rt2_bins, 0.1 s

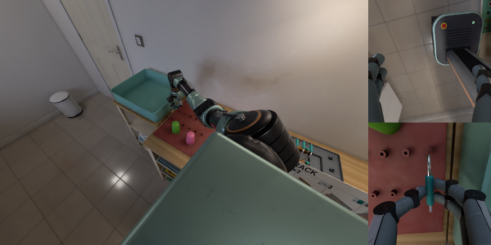R 566 -531 969, 4 1 -100, 99 13 4, 7, tips 0 -12 145, 12 12 146, -12 12 147. L 146 259 868, -5 -4 -100, -15 -99 4, 126, tips 0 75 145, 12 -74 147, -12 -74 147. Base. Head -50 51. Camera 101 -60 1602, 40 -48 -78, -77 -64 0

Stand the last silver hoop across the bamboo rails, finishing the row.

0 128 128 134 128 128 128 255 128 128 128 128 128 128 128 128 128 128 128 128 128 128 128 0 128 128 128 128 128 128 128 128 128 128 128 128 128 128
